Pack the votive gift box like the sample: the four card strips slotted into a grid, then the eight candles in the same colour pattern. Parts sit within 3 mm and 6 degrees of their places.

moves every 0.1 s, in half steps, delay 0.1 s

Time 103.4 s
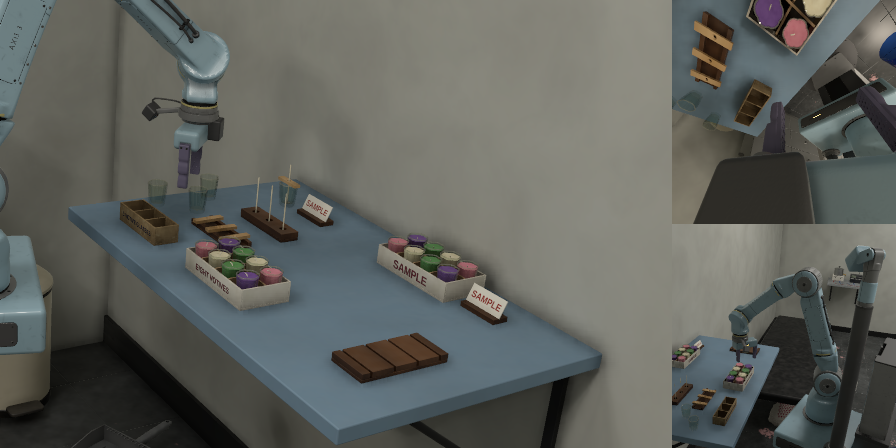C521 R458664720500600500485500401072e398565691

hold
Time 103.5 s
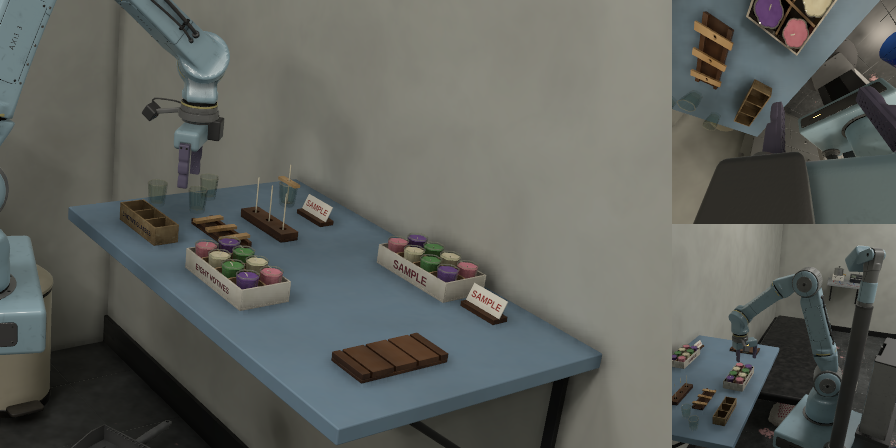C521 R458664720500600500485500401072e398565691

done
